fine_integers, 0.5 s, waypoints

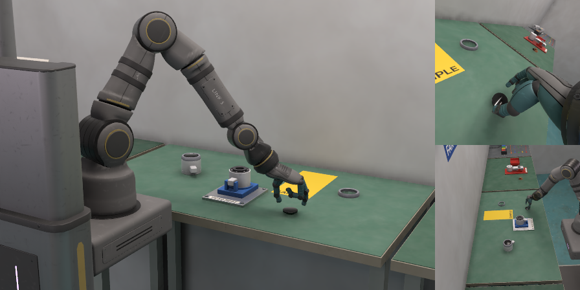R 387 -309 35, 31 6 -95, 19 -98 0, 32, tips 13 8 104, 13 70 105, 5 37 63. Base. Camera -1007 -917 598, 83 49 -27, 51 -86 0
38712,-30937,3508,-30538,-2897,-5001,3245,1254,846,10427,1251,7049,10540,514,3652,6268,0,0,0

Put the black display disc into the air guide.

38494,-30848,2457,-30548,-2852,-4998,2718,1304,1345,10427,1301,6649,10540,515,3643,6211,11,7,1
